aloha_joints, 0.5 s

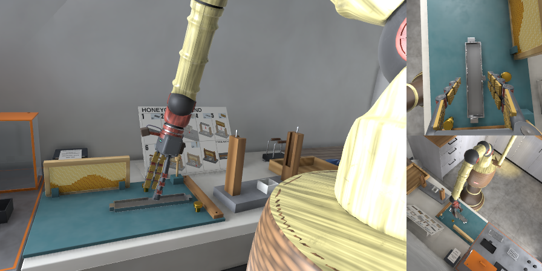R joints 15 49 12 95 36 27 66, 642 -85 912, 11 25 -96, 92 -40 0, 72. Torso joints 387. Base. Camera 23 361 1272, 67 -70 -24, -71 -70 7
[0.261, 0.853, 0.202, 1.650, 0.634, 0.472, 1.146, 0.55, 0.387, 0.000, 0.000, 0.000]

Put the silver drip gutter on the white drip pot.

[0.256, 0.876, 0.206, 1.634, 0.631, 0.461, 1.154, 0.55, 0.387, 0.000, 0.000, 0.000]
